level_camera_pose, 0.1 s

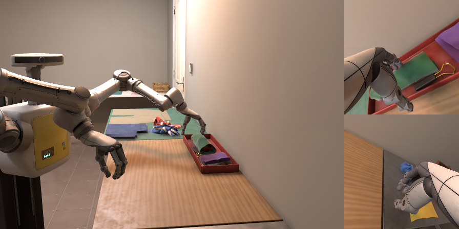R -182 388 931, 16 99 -5, 94 -17 -30, 22, tips 15 32 134, 25 69 135, 7 70 135, -12 70 132. L 118 464 1687, 0 100 0, -98 0 -18, 94, tips 10 4 134, 25 -106 136, 7 -106 135, -11 -107 131. Base. Camera 571, 0 21 98, 100 -1 0
R454597483516599495594483470022t500500500i500500500m500500500r500500500 L529616672500600500402500482094t500500500i500500500m500500500r500500500 B500500500

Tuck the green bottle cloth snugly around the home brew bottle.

L529613672500600500402500482094i499500501
